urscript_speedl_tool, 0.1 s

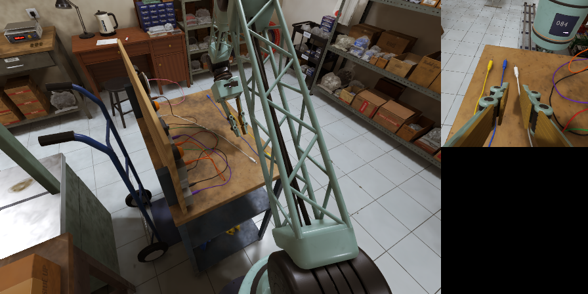R 95 648 720, 33 68 -66, -89 0 -45, 24. Camera 1585, 0 73 69, 100 0 0

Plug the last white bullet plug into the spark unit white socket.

speedl(in_tool([0.038, 0.014, 0.119, 0.38, 0.39, -0.23]), a=5)
rq_move(221)
